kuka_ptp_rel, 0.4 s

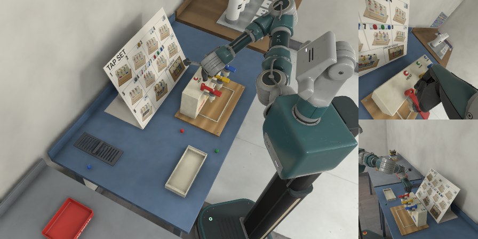R joints 68 122 -97 140 50 -91 137, 163 -492 1019, 0 0 -100, -36 -93 0, 0, tips 21 44 81, 17 51 125, 6 44 74, -10 40 66, -22 38 60. Torso joints 799. Base. Camera 563 429 2042, -19 -57 -80, -97 22 7

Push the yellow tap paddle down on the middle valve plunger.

PTP_REL {A1 -0.23, A2 8.94, A3 -3.29, A4 -6.13, A5 -2.40, A6 11.01, A7 -10.33}
SET_index({index_x 1.4, index_y -6.6, index_z -1.9})
SET_torso({t1 1.0})
SET_base({forward 0.1, left 0.0, turn_left -0.05})
